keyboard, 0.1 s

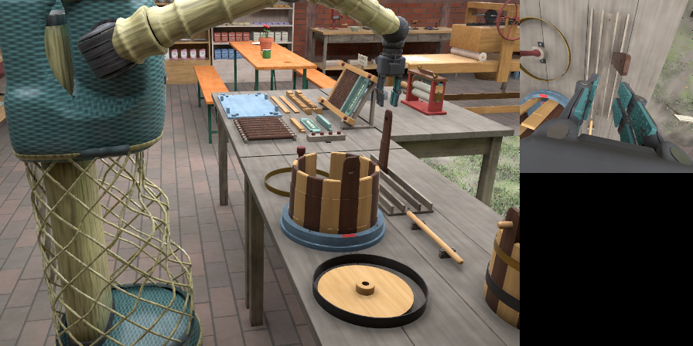R 435 371 1656, -1 100 0, 100 1 4, 34. Base. Camera 666, 0 36 93, 100 -1 0

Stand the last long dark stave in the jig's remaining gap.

> d4 f1 w12 q2
